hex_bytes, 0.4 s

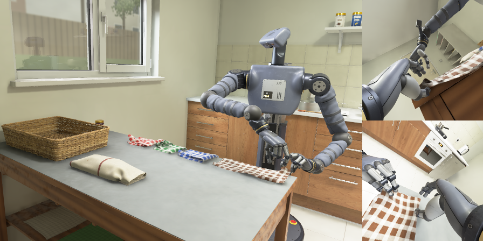R 409 384 1074, 6 100 -6, 71 -8 -70, 42, tips 15 19 124, 24 76 125, 6 75 126, -10 40 67, -22 39 59. L 479 441 1144, -77 38 -51, 32 93 20, 40, tips 15 -20 124, 23 -75 125, 7 -75 125, -10 -40 65, -21 -39 58. Base. Camera 463, 1 21 98, 100 -4 0

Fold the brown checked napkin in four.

8008008008008008009008008008008008008008008008008008008008008008007FE7AA7C980080080085A80086780F8107CA80A8007CD80A8048008247FE7FF81A800800800
